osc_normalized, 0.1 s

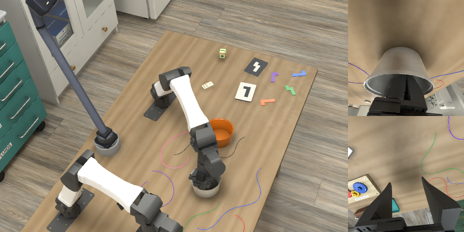R 399 -293 917, -1 0 -100, 2 100 0, 75. L 439 39 819, 9 -28 -96, 99 13 6, 0. Camera 928 -766 2318, -39 52 -76, 84 54 -7

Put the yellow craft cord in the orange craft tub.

[0.000, 0.000, 0.000, 0.000, 0.000, 0.000, -1.00, 0.027, -0.022, 0.089, 0.011, -0.019, -0.001, 1.00]
